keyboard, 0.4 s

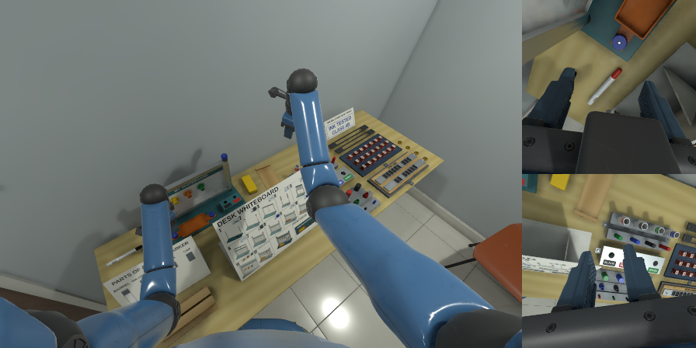R 106 523 612, 0 96 29, 48 -26 84, 33. L -370 789 382, -21 98 6, 81 21 -55, 75. Base. Head 0 52. Camera 958, 0 78 62, 100 0 0

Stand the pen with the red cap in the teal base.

L> a31 f25 s30 k8 e14
